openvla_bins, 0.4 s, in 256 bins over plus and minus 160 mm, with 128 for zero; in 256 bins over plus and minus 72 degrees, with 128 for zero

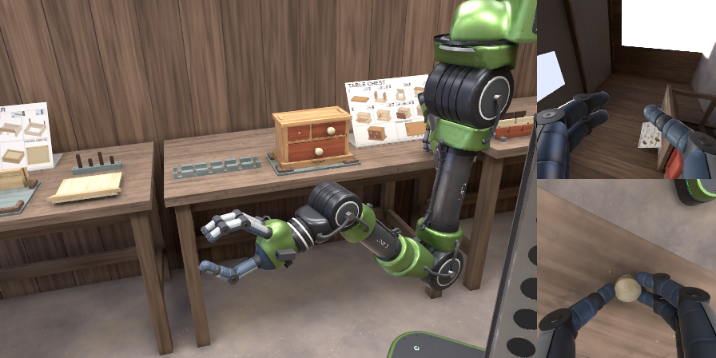R 695 -133 1800, 5 91 41, -73 32 -60, 21, tips 0 -20 145, 12 19 146, -12 19 146. L -90 112 670, -88 -1 -48, -18 94 30, 40, tips 0 29 145, 12 -28 147, -12 -28 147. Base. Camera 1489, -5 -91 -41

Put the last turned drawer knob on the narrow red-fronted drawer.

113 106 114 131 126 121 13 128 128 128 128 128 128 128 127 128 128 128 128 128 128 128 81 128 128 128 128 128 128 128 128 128 128 128 128
